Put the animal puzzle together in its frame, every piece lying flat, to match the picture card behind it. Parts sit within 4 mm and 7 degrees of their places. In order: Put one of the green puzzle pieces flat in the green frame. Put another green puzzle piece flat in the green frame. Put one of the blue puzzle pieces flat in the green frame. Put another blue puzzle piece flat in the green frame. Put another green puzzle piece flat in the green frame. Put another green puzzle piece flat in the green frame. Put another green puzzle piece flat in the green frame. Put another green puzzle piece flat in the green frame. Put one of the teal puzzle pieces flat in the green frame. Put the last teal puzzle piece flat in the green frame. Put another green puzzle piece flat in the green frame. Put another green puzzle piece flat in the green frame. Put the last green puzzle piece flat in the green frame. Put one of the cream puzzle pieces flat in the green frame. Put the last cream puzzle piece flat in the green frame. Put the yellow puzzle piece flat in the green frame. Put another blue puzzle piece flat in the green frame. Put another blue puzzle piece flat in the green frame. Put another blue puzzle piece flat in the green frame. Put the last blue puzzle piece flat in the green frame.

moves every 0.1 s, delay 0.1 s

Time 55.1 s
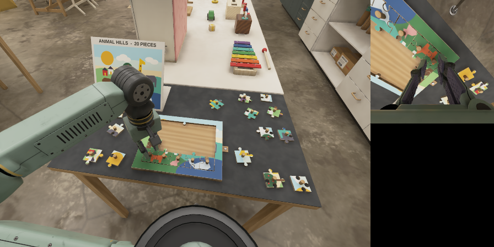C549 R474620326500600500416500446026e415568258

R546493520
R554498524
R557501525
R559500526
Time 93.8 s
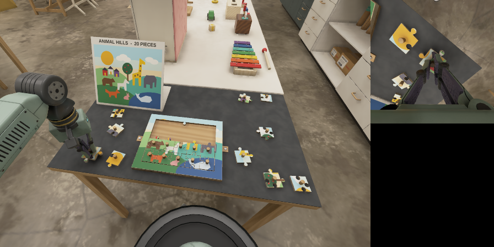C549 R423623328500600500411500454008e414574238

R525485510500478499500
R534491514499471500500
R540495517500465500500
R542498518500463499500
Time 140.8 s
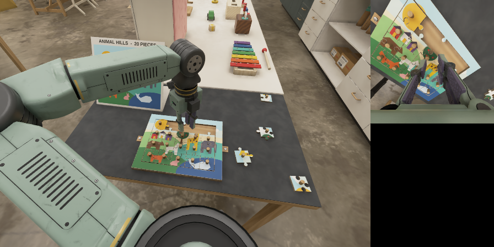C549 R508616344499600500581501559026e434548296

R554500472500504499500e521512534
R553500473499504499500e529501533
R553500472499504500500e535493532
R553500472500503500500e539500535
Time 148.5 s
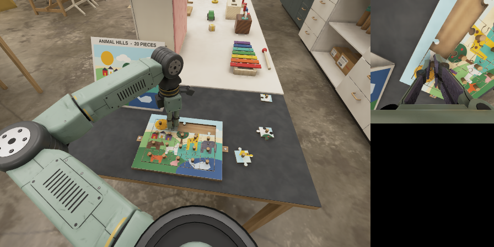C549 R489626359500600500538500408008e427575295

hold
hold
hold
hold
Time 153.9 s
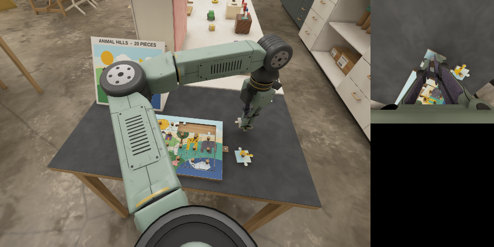C549 R553616353501600501537500407008e469564329

R435501504499501501500
R436501504
R435501504500501500500e457511466
R438502504500502500500e461511465
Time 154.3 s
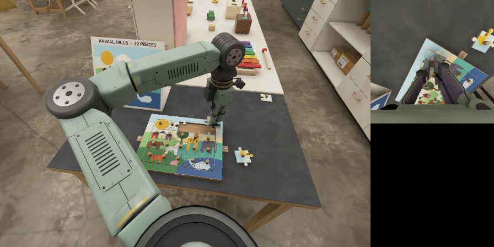C549 R525616355500600500536500407008e447566316

R446505504
R457507503
R474510502
R486512501
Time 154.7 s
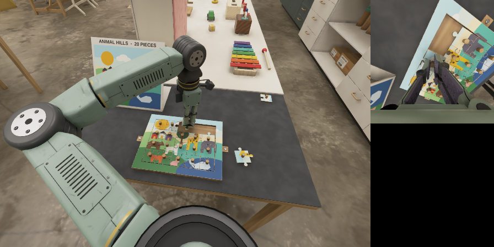C549 R503619357501600500534500406008e433570303

R495511501
R499509500
R500505500
R500502500
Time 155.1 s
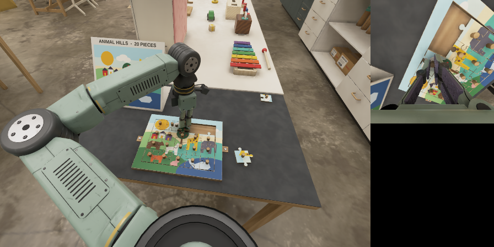C549 R501623357500600500534500406008e431573301

hold
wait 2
R501500500500502500500
R501500500500504500500
R500501500500504500500
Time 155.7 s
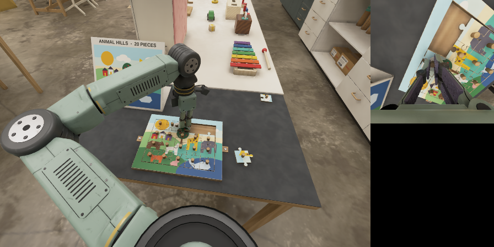C549 R501623357500600500532500405008e431573301

R500502500
R500504500500501500500
R500505500
R500506500
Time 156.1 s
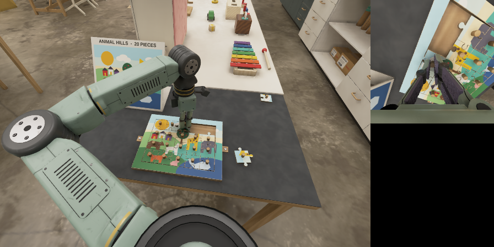C549 R501625357500600500529500404008e431574301

R500506500
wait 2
R500500500
hold
R500500500500500500518
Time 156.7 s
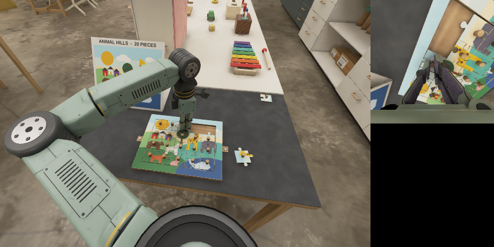C549 R501627357500600500529500404008e431575301

hold
hold
hold
hold
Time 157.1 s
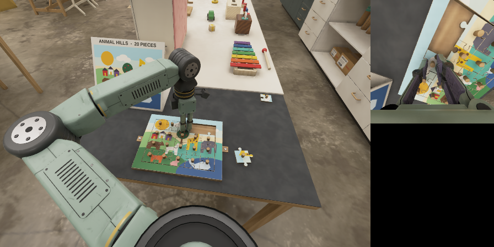C549 R501627357500600500529500404025e431575301

hold
R500499500
R500494500
R500488500
R503484498
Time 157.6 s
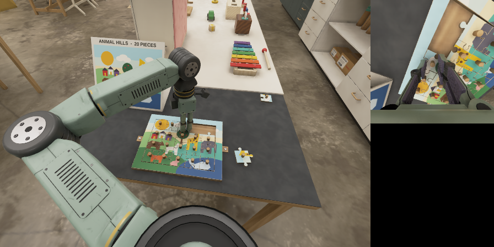C549 R501625357500600500529500404026e431573301

R507482495
R517483489
R529487482
R540493475
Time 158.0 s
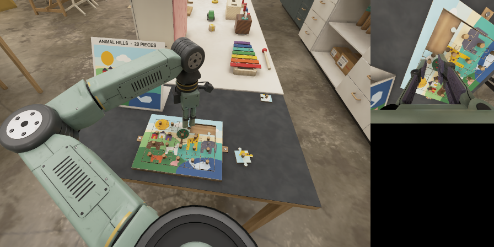C549 R505618355500600500529500404026e432570302

R546498470
R549500469e523496524
R550501468
R550502468
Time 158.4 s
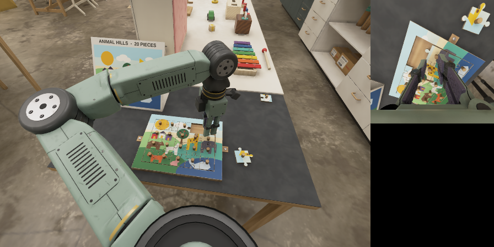C549 R524616342500600501529501404026e440566310

R548502469
R542504473
R534506478
R520506487
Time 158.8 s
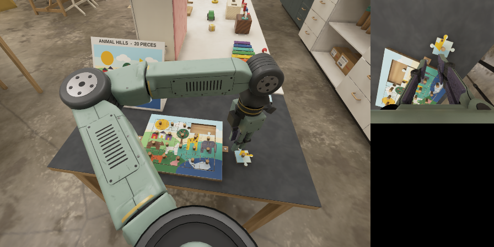C549 R545617329500600501529501404026e455563321

R511504494
R504502498
hold
hold
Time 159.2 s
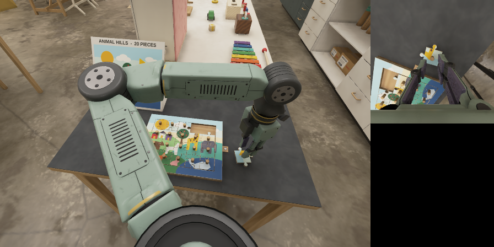C549 R551619325500600500529500404026e460562325

hold
hold
R500506501
R500513501
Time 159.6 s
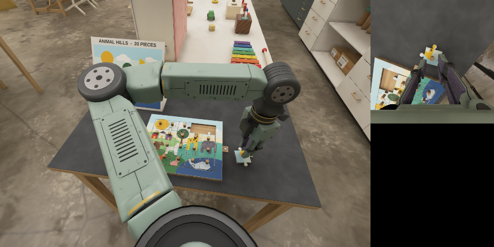C549 R551619325500600500529500404026e460563325

R500516501
R500516501
R500512500
R500508500500500500474
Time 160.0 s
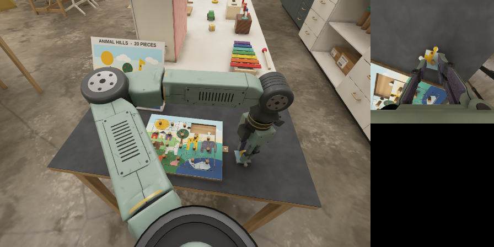C549 R551626325500600500529500404026e460565325

R500504500
hold
hold
hold
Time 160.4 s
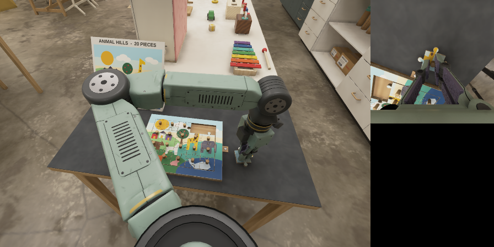C549 R551628325500600500529500404009e460566325

hold
R500499500
R500494500
R500488500
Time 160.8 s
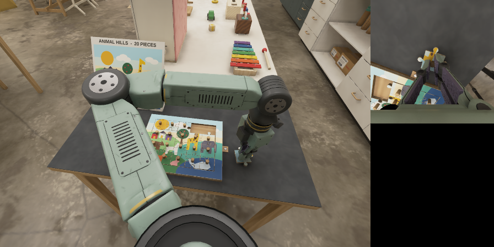C549 R551627325500600500529500404008e460566325

R498484501500502500500
R495482504500506500500
R489482509500514500500e492501495
R483485514500523501500
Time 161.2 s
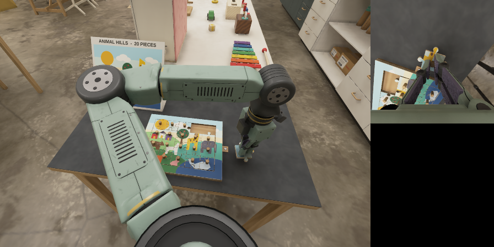C549 R549620326500600500523500403008e459564324

R476491519500532501500
R472496522500537500500
R470498524500540500500e480509486
R469499524500541500500e480497483
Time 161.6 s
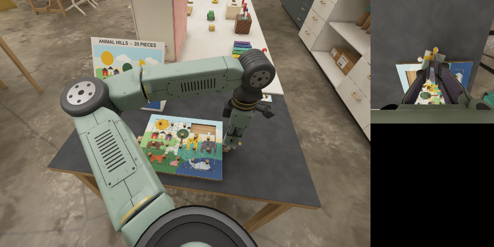C549 R538616335501600500473500404008e451568320

R470500524500541501500e482499485
R469500524501542500500e484504486
R469501525500542500500e485496485
R471502523500539500500e488496487
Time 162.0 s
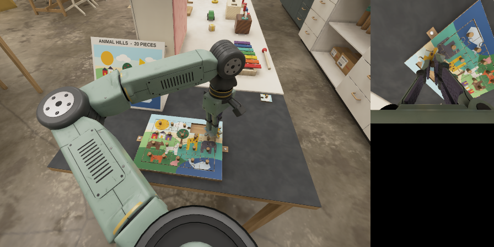C549 R525616346501600500421500438008e443569313

R475505520501535501500
R480507516501528500500
R488509510500517500500
R494511505500508500500
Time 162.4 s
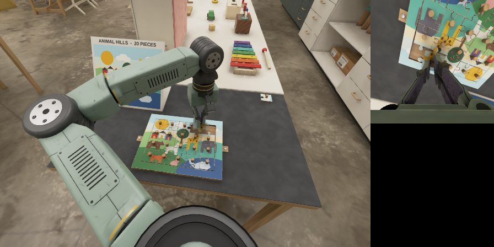C549 R514618354501600500402500481008e438570308

R498511502501504501500
R500509500
R501505499500500500500
R500502500
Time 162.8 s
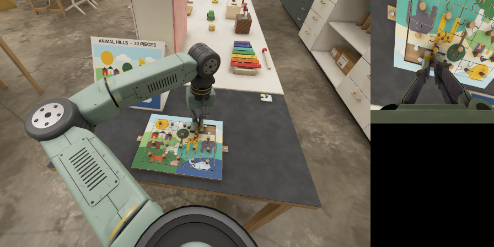C549 R514623355500600500401500486008e437573308

hold
hold
hold
R500501500500499500500
R500502499
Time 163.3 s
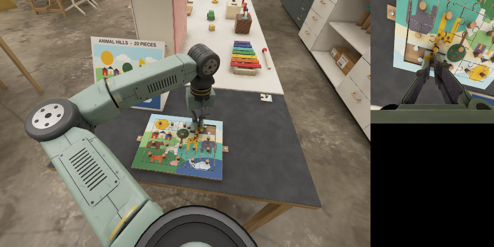C549 R513623355500600500401500486008e437573308

R500504499500499500500
R499505500
R500505500
R500507500
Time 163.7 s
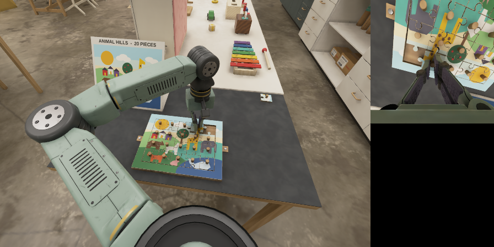C549 R513624355500600500401500485008e437574308

hold
hold
hold
hold
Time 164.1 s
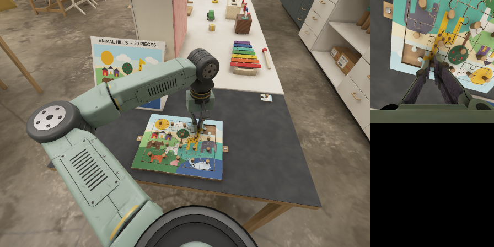C549 R513626355500600500401500485008e437574308

hold
R500500500500500500518
hold
hold
hold
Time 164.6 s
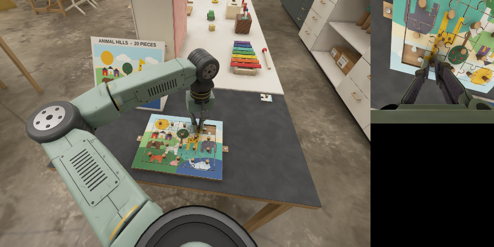C549 R513626355500600500401500485015e437574308

hold
hold
R500497500
R500492500
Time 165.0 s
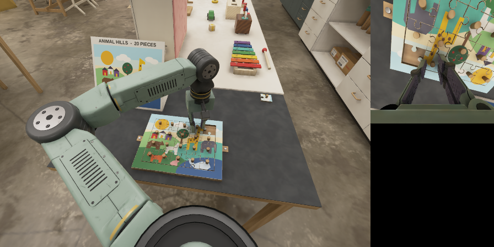C549 R513626355500600500401500485026e437574308

R501487501
R504483502
R512482506
R524485512
